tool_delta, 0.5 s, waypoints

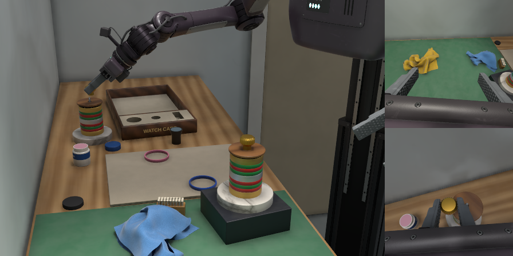R -293 412 1342, -75 66 2, 2 0 100, 29. L 247 263 591, -84 54 -2, -1 1 100, 110. Base. Camera 587, 0 37 93, 100 0 0

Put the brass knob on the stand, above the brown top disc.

R498538521500500500494 L500500500500500500500 B500500500
